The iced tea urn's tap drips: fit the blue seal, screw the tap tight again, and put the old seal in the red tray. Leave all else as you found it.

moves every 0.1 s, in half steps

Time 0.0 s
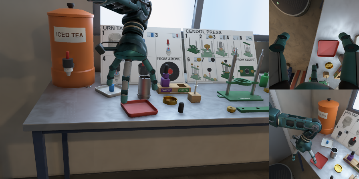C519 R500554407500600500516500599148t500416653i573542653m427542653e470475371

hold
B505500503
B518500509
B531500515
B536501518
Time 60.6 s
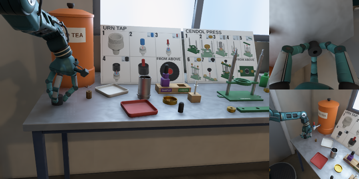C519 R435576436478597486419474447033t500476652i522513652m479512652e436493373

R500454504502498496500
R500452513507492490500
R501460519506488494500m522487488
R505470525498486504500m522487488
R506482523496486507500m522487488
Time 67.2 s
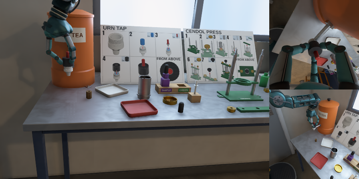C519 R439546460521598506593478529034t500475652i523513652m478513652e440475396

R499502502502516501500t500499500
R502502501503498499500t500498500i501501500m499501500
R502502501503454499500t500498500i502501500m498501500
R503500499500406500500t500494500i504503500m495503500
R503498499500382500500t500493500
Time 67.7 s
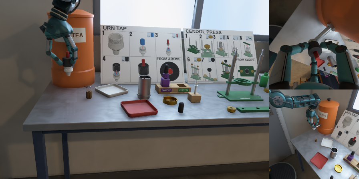C519 R439547460519597512583478552042t500471652i526515652m475514652e440475397

R504498497500378500500t500495500
R504500497500376500500m498501500
R503500499498376499500
R502500501498376499500
R501498503500376500500
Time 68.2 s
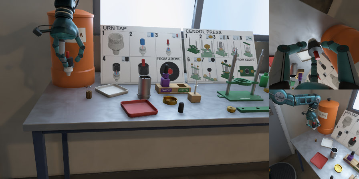C519 R440547460498597522492478597050t500466652i529517652m472516652e438471400

R501500503500378500500
R502500501499378497500
R501500503499378497500
R501500503500376500500
R500500504500376500500
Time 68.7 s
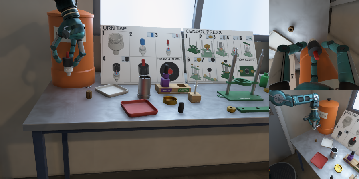C519 R439547460479597508410478537050t500466652i529517652m471516652e437475397

R499500502501376498500
R496500503501378498500
R497500501500378500500t500502500i498499500m502499500
R498500504500378500500t500504500i496498500m504498500
R499502502502384501500
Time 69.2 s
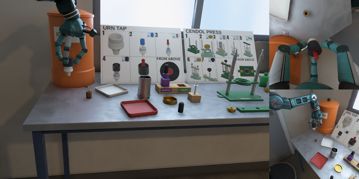C519 R439547460484598485426478436047t500468652i527516652m473516652e437480392

R499500502503422499500t500504500i496498500m504498500
R501500498500472500500t500504500i496498500m504498500
R501500498500538500500t500504500i501500500
R503500499500590500500t500502500i496498499m503498499
R502500496500616500500t500512495i483490492m516491492
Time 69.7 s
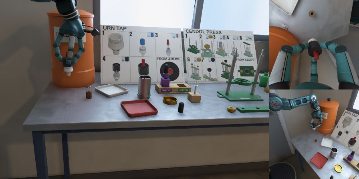C519 R439547460484598485429478433038t500473652i525514652m477513652e437480391

R503500495500622500500t500521489i471483483m527484483
R502500496500624500500t500523488i471483482m529483482
R502498496500624500500t500521490i473484484m527484484
R500498496500622500500i473484484
R499498497500622500500m527484483
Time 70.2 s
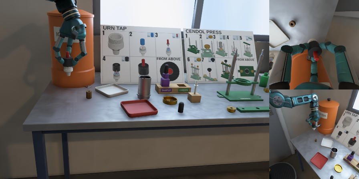C519 R439547460479598508408478532033t500475651i522513651m479512651e436476396

R497498496500622500500m527484483
R497498496499622502500
R496498498499622502500
R496498498499622502500m526484484
R496498500500622500500
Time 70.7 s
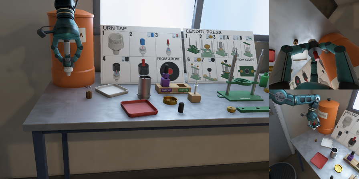C519 R439547460497598522486478597033t500475651i522513651m479512651e438471400

R496498500500622500500
R496498500502622501500
R496498503502622501500
R496498503502622501500
R496498503502616501500t500515493i480488489m520488489
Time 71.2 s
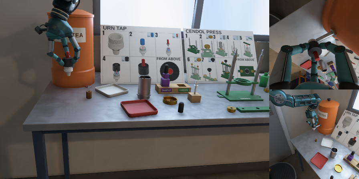C519 R439547460518597513579478557033t500475651i522513651m479512651e440474398

R496498503502580501500t500505498i493496497m507496497
R499498502501540503500t500499500i501500500m499500500
R499498502502516501500t500499500
Rt500498500i501501500m499501500
R498500499501502498500t500498500i502501500m499501500
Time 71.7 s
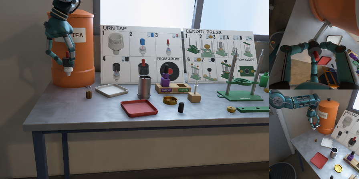C519 R439547460521598505595478522038t500473651i524514652m476514652e440476396

Rt500497500i503502500m498501500
Rt500498500m498501499
hold
Rt500499500i501501500m498501500
Rt500498501i502501501m498501501
R503500499500474500500t500497501m498501501
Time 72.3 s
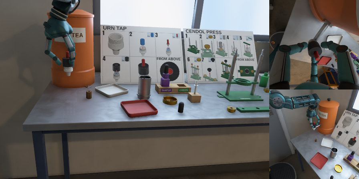C519 R439547460521598505595478522045t500469651i527516652m473515652e440476395

R504500497500426500500m498501501
R504500497498390499500
R501500498498378499500
R503500499498378499500
R503498499500378500500
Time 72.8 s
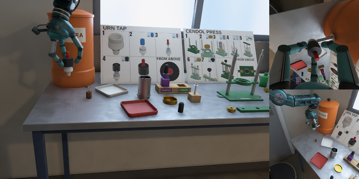C519 R439547460510597520544477587049t500467652i528516653m472516653e439472399

R503498499500378500500
R503500499498376499500
R502500501498376499500
R501498503498376499500
R501500503500378500500
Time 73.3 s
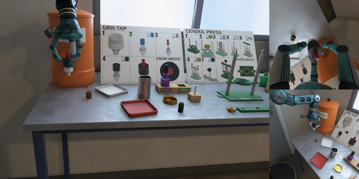C519 R440547460487597518442478578049t500467652i528516653m472516653e437472399

R501500503501376498500
R499500502501376498500
R498500504501378498500
R499502502500378500500
R498500504500376500500
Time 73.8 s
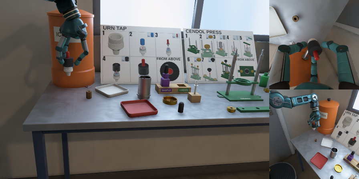C519 R439547460478598497404478484049t500467652i528516653m472516653e436477394

R499500502501376498500t500504500i495497500m504497500
R499500502501376498500
R498502499500402500500t500504500m505497500
R499500502502446501500t500504501i496498500m504498500
R500500500502506501500t500502499i495497498m504498498
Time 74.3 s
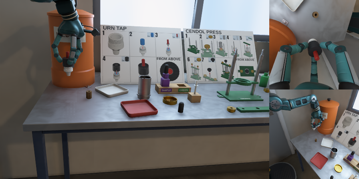C519 R439547460490598481453478415039t500472652i524514653m476514653e437481391

R503500499500568500500t500510496i484491493m514492494
R504500497500608500500t500511495i483490492m515492493
R503500499500620500500t500512495i482490491m517490492
R501498498500624500500t500515494i478487488m521488489
R502498496500624500500t500517492i476486486m523487487
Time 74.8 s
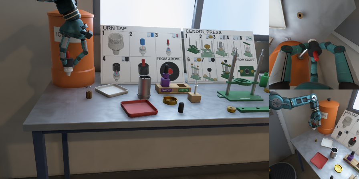C519 R439547460478598496405478479034t500474651i522513652m479512652e436478393

R502498496498624499500
R499498497498624499500
R499498497498624499500i475486486m523486486
R499498497499624502500t500518492i475485485m524486486
R499498497499622502500
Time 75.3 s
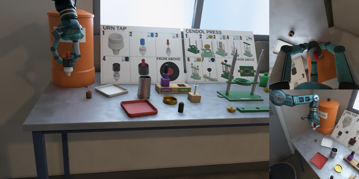C519 R439547460486597518437478575033t500475651i522512652m479512651e437473398

R496498498499624502500
R496498498499624502500
R496498500499622502500
R497498501499622502500
R497498501501622503500
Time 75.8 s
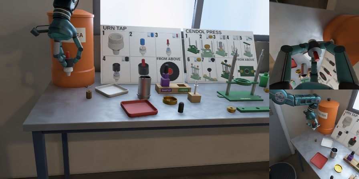C519 R439547460509598520538478590033t500475651i521512652m479512651e439471400

R496498503502622501500
R496498503502622501500
R496498503502600501500t500509497i486492494m513492494
R497498501501560503500t500499500i499500500m501500500
R498498499500524500500i501500500m499500500
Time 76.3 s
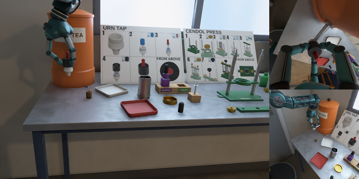C519 R439547460521598506594478526035t500474651i522513652m478513652e440476396

R500498500500510500500t500498500i501501500m499501500
R500500500500478500500i501501499m499501499
R502500496500428500500t500497500i502501500m499501500
R504500497501390498500t500497500i503502500m497501500
R504500497500378500500i502501500m498501500
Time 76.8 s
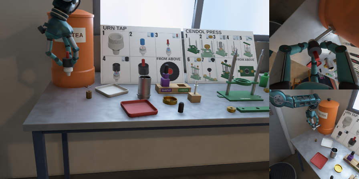C519 R439547460517597514577478560041t500470651i525514652m475514652e440474398

R504500497500376500500i503502500m497502500
R502500496498376499500t500498501m497502500
R503500499498376499500
R502498501498378499500t500498501
R502500501498378499500i501501500
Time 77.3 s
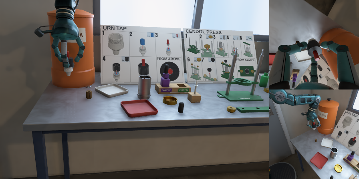C519 R440547460496597522481478596048t500468652i528516652m472516652e438471400

R502502501500376500500t500499500
R502500501500376500500
R501500503501376498500
R498500504501378498500
R498500504501378498500
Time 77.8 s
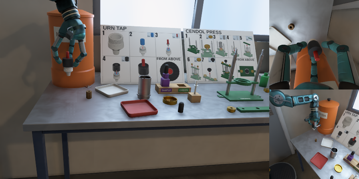C519 R439547460479597506406478526050t500467652i529517652m471516652e436475396

R499500502501376498500
R499500502500376500500
R499500502500378500500t500504500i496498500m504498500
R498500504500378500500
R499500502501402498500t500504500i496498500
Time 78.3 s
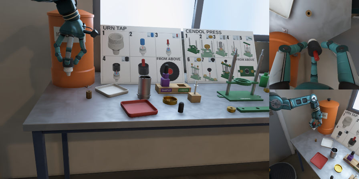C519 R439547460485597483434478428044t500470652i527515652m474515652e437480392

R499500502503444499500t500504500i496498500m504498500
R501500498502480501500t500504500i500500501
Rt500507498i491495497m509495497
R500500500t500516493i478487488m521488489
Rt500514493i480488489m519489490
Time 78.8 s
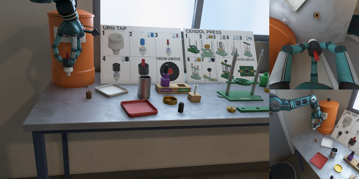C519 R439547461490598481454479414035t500475652i523513652m478513652e437481390

R500500500500500500500t500511495i484491492m516491492
R500498500500526500500t500512495i482489491m518490491
R501498498500572500500i481489491
R504500497500608500500t500514494i480489490m519489490
R502500496500620500500t500515494i479488489m520488489
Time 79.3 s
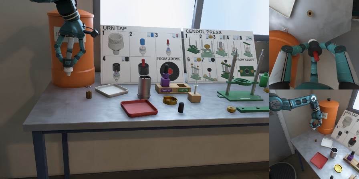C519 R439547460483598488422479441034t500475651i523513652m478513651e437480391

R502498496498622499500t500517492i476486487m523486487
R500498496497622501500t500519491i473485485m526485485
R500500496499624502500t500520490i472484483m527484483
R499498497500624500500i473484484m526484484
R497498496500622500500
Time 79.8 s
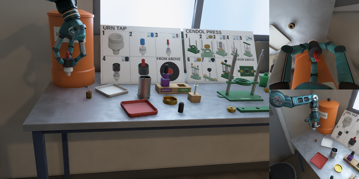C519 R440547460481598510412478542033t500476651i523513651m479512651e436475396

R496498498499622502500
R496498498499622502500
R496498500499622502500
R496498500499622502500
R495498502501622503500
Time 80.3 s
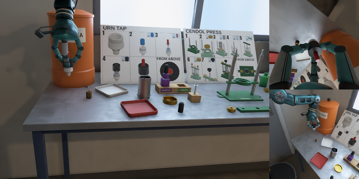C519 R439548459500598522496478598033t500476651i522513651m479512651e438471400

R496498503501622503500
R496498503502624501500
R495498504502624501500
R497498505502624501500
R498498504502600501500t500510496i486492493m514491493
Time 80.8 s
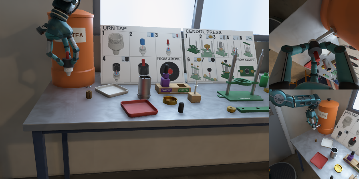C519 R439548460519598510585478548033t500476651i522513651m478512651e440474397

R499498502502558501500t500501500i500500501m501500500
R499498502502524501500t500499500i501500500m499500500
R499500502502510501500t500499500i501501500m499501500
R502500501500478500500t500498499i501501499m499501499
R504500497501428498500t500498499i502501499m499501499
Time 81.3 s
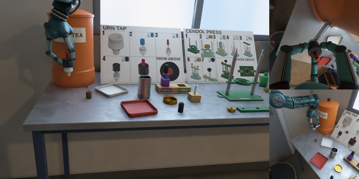C519 R439547460521598506594479528039t500473651i524514652m476514652e440475396

R504500497501392498500t500497500i503501500m498501500
R503502495500378500500t500498500
R504500497498376499500t500498500
R504500497498376499500t500499500
R503500499498378499500t500499501i501501500m498501500
